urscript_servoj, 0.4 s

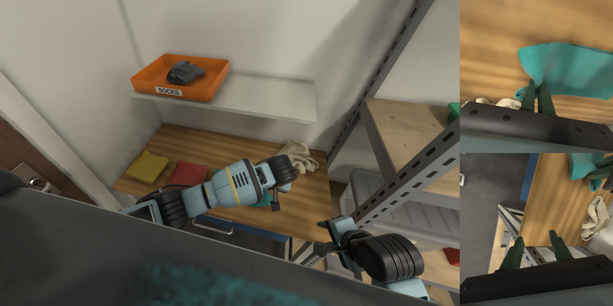R joints 0 17 -15 135 12 -93 83, 339 -198 895, 47 14 -87, 73 50 47, 48. L joints 49 -1 -60 75 16 -92 55, 484 -15 853, 34 9 -93, 1 100 10, 7. Torso joints 519. Base. Head 15 47. Camera 85 20 1443, 66 18 -73, 26 -97 0
servoj([-0.0037, 0.2985, -0.2584, 2.3492, 0.2135, -1.6253, 1.4443]) # right
rq_move(144) # right
servoj([0.8585, -0.0183, -1.0483, 1.3174, 0.2774, -1.6085, 0.9605]) # left
rq_move(239) # left
set_torso([0.519])
set_base([0.000, 0.000, 0.0000])
set_head([0.2615, 0.8216])

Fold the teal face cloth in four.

servoj([0.8500, 0.0889, -1.0008, 1.5090, 0.3394, -1.6423, 0.9673]) # left
rq_move(243) # left
